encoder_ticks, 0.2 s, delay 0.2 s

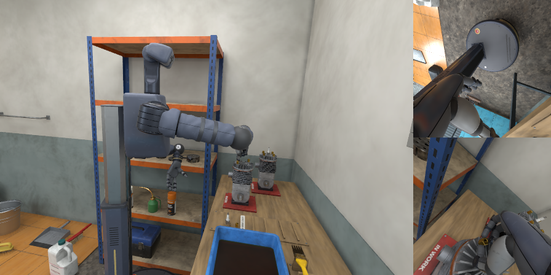R joints 79 7 -89 76 81 -51 -2, 544 138 254, 0 -1 -100, 33 94 -1, 7, tips 18 31 106, 18 63 108, 7 44 74, -10 41 64, -21 39 58. L joints -39 14 9 135 54 -101 136, 198 149 119, 26 -88 -40, 57 -20 80, 96, tips 15 12 123, 21 -106 124, 4 -106 125, -13 -107 122, -28 -104 102. Torso joints 829. Base. Camera 116 -969 602, 20 96 -18, 98 -19 5
2947,2128,1041,2910,2969,1470,2021,7,18,31,106,18,63,108,7,44,74,-10,41,64,-21,39,58,1609,2207,2151,3589,2658,893,3591,96,15,12,123,21,-106,124,4,-106,125,-13,-107,122,-28,-104,102,829,0,0,2048

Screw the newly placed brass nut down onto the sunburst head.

2916,2079,1113,2764,3162,1360,1583,2,18,34,105,19,57,106,7,43,72,-10,40,64,-21,39,58,1608,2207,2151,3589,2658,893,3591,96,15,12,123,21,-106,124,4,-106,125,-13,-107,122,-28,-104,102,829,0,0,2048
